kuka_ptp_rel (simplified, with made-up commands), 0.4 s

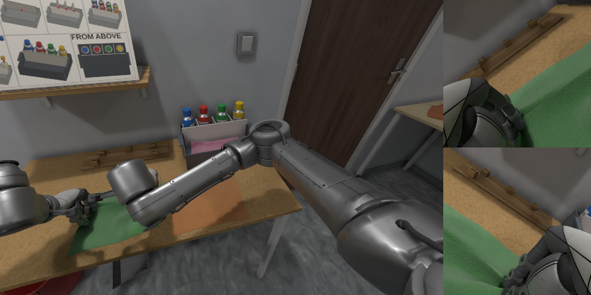R joints 78 20 -84 116 40 -96 113, 543 119 57, 1 5 -100, 100 -2 1, 0, tips 18 44 133, 26 55 136, 6 59 133, -11 51 132. L joints 80 82 -96 120 -131 46 -104, 548 305 22, 1 -2 -100, -100 2 -1, 25, tips 15 -31 134, 24 -75 135, 6 -69 135, -11 -71 132. Torso joints 605. Base. Head -15 38. Camera 139 -20 546, 76 -21 -62, -26 -97 0

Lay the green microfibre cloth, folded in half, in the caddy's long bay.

R: PTP_REL {A1 0.08, A2 -0.02, A3 0.12, A4 0.01, A5 0.12, A6 -0.08, A7 -0.03}
R: SET_thumb({thumb_x 0.1, thumb_y 0.9, thumb_z -0.6})
L: PTP_REL {A1 0.37, A2 0.48, A3 0.20, A4 0.66, A5 0.50, A6 0.42, A7 -0.19}
L: GRIP(43.4)
L: SET_thumb({thumb_x -1.3, thumb_y 9.2, thumb_z 0.0})
L: SET_index({index_x 0.1, index_y -3.4, index_z 0.0})
L: SET_middle({middle_x 0.0, middle_y -11.1, middle_z 0.1})
L: SET_ring({ring_x 0.0, ring_y -9.5, ring_z 0.0})
